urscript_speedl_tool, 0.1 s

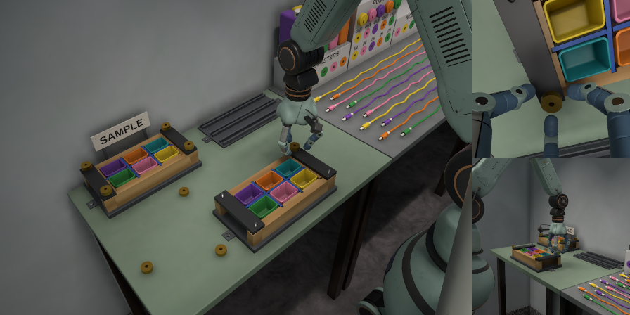R 117 634 743, 0 100 0, -99 0 15, 43, tips 0 -30 146, 25 15 146, -25 15 147. Base. Camera 1496, -3 67 74, 100 5 0

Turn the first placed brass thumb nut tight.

speedl(in_tool([0.000, 0.000, 0.000, -0.02, -0.04, -2.02]), a=5)
rq_move(177)
set_thumb([0.000, 0.000, 0.000])
set_index([0.000, 0.000, 0.000])
set_middle([0.000, 0.000, 0.000])
set_base([0.000, 0.000, 0.00])
